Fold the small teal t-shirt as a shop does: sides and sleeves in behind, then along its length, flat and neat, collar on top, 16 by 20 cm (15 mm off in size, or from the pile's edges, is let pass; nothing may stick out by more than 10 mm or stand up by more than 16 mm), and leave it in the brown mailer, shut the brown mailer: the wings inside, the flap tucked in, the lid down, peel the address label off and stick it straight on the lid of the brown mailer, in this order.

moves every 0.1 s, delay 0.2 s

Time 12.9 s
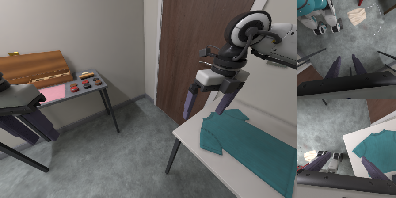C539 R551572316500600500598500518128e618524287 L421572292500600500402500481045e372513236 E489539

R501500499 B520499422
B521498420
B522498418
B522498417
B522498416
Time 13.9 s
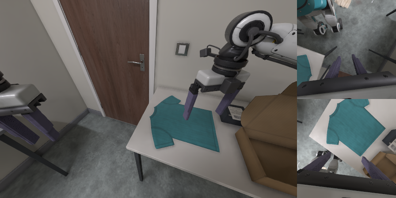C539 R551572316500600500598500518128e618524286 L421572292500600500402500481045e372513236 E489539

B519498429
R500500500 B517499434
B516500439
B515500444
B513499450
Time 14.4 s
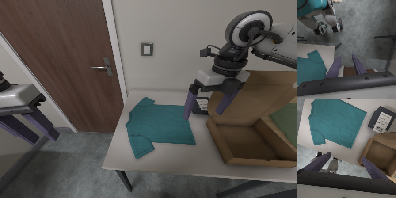C539 R551572316500600500598500518128e616524288 L421572292500600500402500481045e372513232 E489539

B511499456
R500500500 B510499463
B508500470
L499500500 B506500478
B504500485
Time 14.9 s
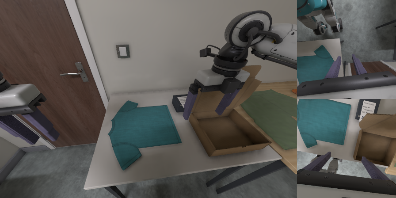C539 R551572316500600500598500518128e618524286 L421572292500600500402500481045e372513236 E489539

R499499500 L499500499 B502500492
B506500498
L500500499 B517500501
B529500500
B533500500
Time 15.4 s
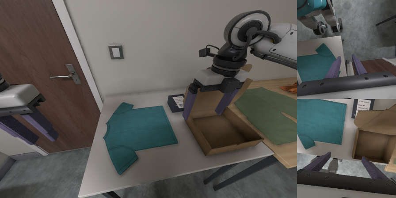C538 R551572317500600500598500518128e617524288 L421572292500600500402500481045e371513236 E489539

R500501501 B524500500
hold
hold
hold
hold
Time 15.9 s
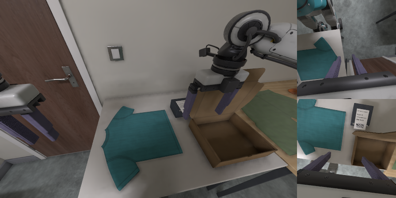C539 R551572316500600500598500518128e617524288 L421572292500600500402500481045e371513236 E489539

hold
hold
hold
E509513
E525537
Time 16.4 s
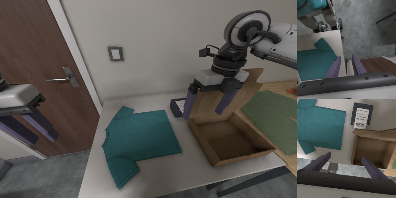C539 R551572316500600500598500518128e617524287 L421572292500600500402500481045e372513236 E489539

E540558
E543562
E531544
hold
hold
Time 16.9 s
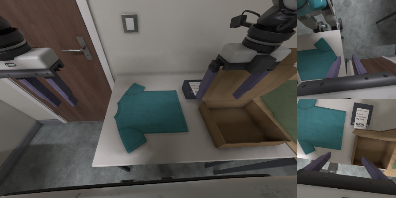C553 R565567309500600500600500501128e626519268 L433567307500600500400500499045e374509261 E499553

hold
hold
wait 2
R494514498500500500488 L515514494500496500500
R489528496500500500476 L531528488500491500500
R487534495 L538533485500490500500
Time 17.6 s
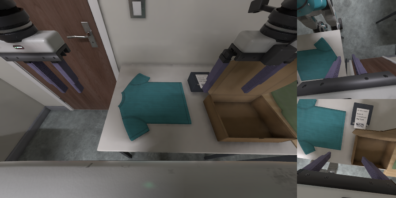C554 R566567308500600500600500499128e626520267 L435567308500600500400500499045e375508264 E500554

R487533495500501500464 L537533485500490500500
R487533495 L536533485500490500500e521494525
R487532495500500501473 L537533485500489499500e525494527
R487532495 L537532485500489499500e529497529
R487533495501500500488 L537533485500490499500e533501531
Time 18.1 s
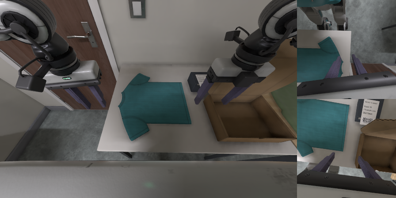C554 R558587305500600499600500499080e625525271 L456587299499600500402499478045e386506277 E500554

R487533495 L537533485500490499500e537504531
R487532496500501500488 L537532486500490499500e540506530
R487532495 L537532486500490499500
R487533495500500501488 L537533486500489499500
R487533495e492511511 L537533485500489499500
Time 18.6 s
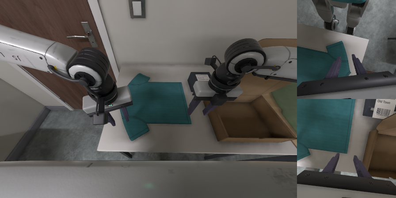C554 R552603303501600500600499498056e621532277 L474603292499600500407499462045e408508294 E500554

R488530496 L534530486500490499500
R492518497 L521518492500494499500
L507506498
hold
hold
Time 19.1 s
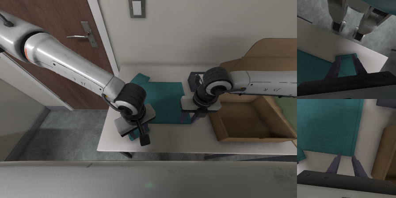C554 R546617301500600500600500498044e617536281 L490617286500600500415500448045e425515302 E500554

R500504501 L500503500
R500508501 L500507500
R500509500 L500509500
R500509500 L500509501
R501509500 L500509500
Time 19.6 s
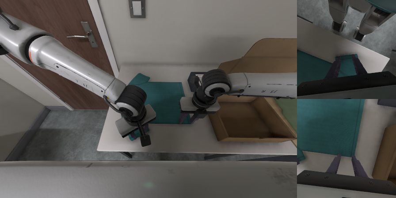C554 R546619301500600500600500498044e617537281 L490619286500600500414500448045e426516303 E500554

R501509500 L500509500
hold
R500502500 L500502500500500500497
L500502500500500500496
L499501500500500500508
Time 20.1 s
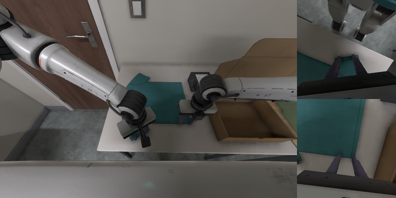C554 R546623301500600500600500498044e617539281 L490623286500600500415500448045e426519304 E500554

L499502500500500500503
hold
hold
hold
hold
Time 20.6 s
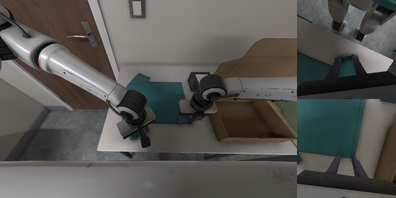C554 R546622301500600500600500498044e617539281 L490623286500600500415500448044e426519304 E500554

R499502500500500500493 L500502500500500500493
R497502500500500500490 L500502500500500500490
R496502500
R497502500499500500492
R497502500 L500502500500500500493
R497502500500501501496 L500502500500500500490
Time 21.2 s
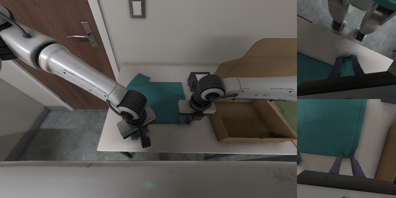C554 R545622301500600500600500498027e616539282 L490623286500600500415500448035e426519304 E500554

R497502499
R497502499500500500494 L499502500500501500492
R496502499
R497502500499500500496 L499502500500500500496
R497502500
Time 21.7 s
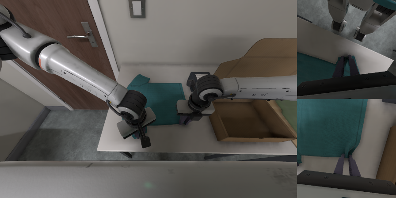C554 R544622301500600501600500498014e615539283 L490623286500600500414500448013e426519304 E500554

R497502500499500500493 L500502500500500501493
R496502500500500500493 L500502500500500501493
R496502500 L499502500500500500500
R497502499
hold
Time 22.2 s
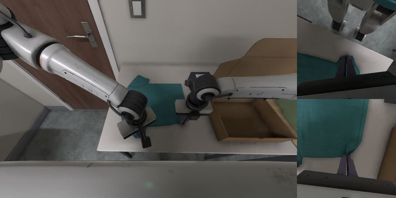C554 R542622301501600501600499497005e613539285 L490623286500600500415500448005e427518304 E500554

hold
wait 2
R499500499 L500496501
R499497500 L500490501e499491498
R500494501499500501500 L500485502500501500500e497487497
R500492501 L500482503499502500500
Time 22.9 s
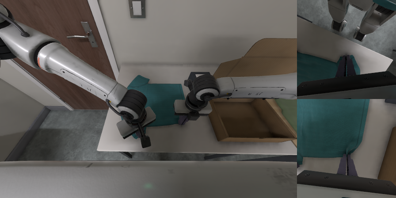C554 R541622301500600500600500497005e613539285 L490620286500600500414500448005e426517303 E500554

R500491502499500500500 L499480505499503500500
R500491503 L500479507499504500500
R500491504499500500500 L500479509499506500500
R500491504 L500479512499507499500
R500491506498500500500 L500480514499508499500
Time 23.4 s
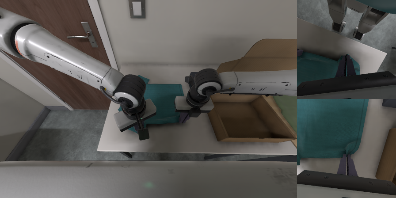C554 R542618302500600499600500497005e614537285 L490610289500600499411500454005e422511301 E500554

R499492507 L500482516499509500500
R499492507498500500500 L499484517499511500500
R500493508498500500500 L500484518498511499500
R500494508498500500500 L500486519498512499500
R500494509498500500500 L500488521498513500500
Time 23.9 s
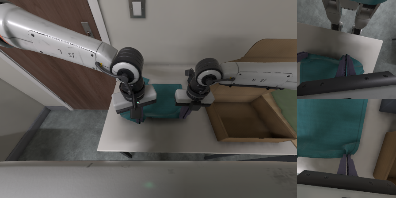C554 R541613306500600495600500498005e612535286 L490600298502600496404500471005e417510299 E500554

R500495509498500500500 L499490522498513500500
R500496509498500500500 L500492523498514500500e503501501
R500497509497500500500 L500495523499514500500
R500498509497500500500 L500497522499513500500
R500499509498500500500 L500498519499512500500
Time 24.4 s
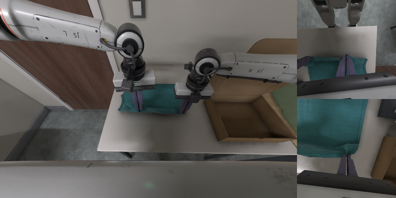C554 R541610311500600491600500498005e610534288 L490595310500600492400500496005e418511299 E500554

R500500507 L499500517499511500500
R500500506499500500500 L499501515499509500500
R500501506498500500500 L500502514499508500500
R500501505 L500502511499507501500
R500501503 L500502509500505501500
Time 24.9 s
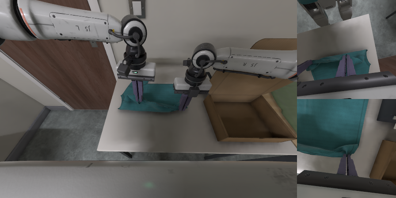C554 R541610315500599487600500498005e608535290 L489595320498599489401500516005e421514301 E500554

R500500502500500500500 L500501507500504500500
R500500502 L500501505
L500501502500501500500
hold
hold
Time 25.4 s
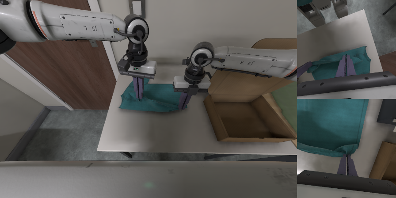C554 R541610316500599487600500498005e608535290 L489595322497599488402500521005e423516302 E500554

R500500500499500500500
hold
hold
hold
R500501503499500500500 L500503507499504500500
